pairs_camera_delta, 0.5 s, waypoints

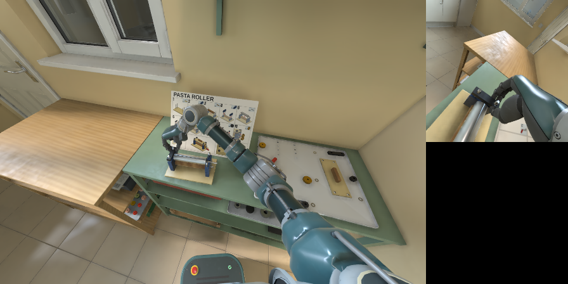R -183 30 657, -7 71 70, -99 -15 5, 13, tips 15 32 124, 23 60 125, 6 60 125, -10 43 56, -22 42 51. Base. Head -3 48. Camera 620, 0 -66 -75

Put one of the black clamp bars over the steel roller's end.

position x=+0 y=+4 z=+5 grip=-13 thumb thumb_x=+0 thumb_y=+16 thumb_z=-5 index index_x=-1 index_y=-9 index_z=-4 middle middle_x=-1 middle_y=-8 middle_z=-4 ring ring_x=+0 ring_y=+0 ring_z=+0 little little_x=+0 little_y=+0 little_z=+0 | base forward=+0 left=+0 turn_left=+0.0
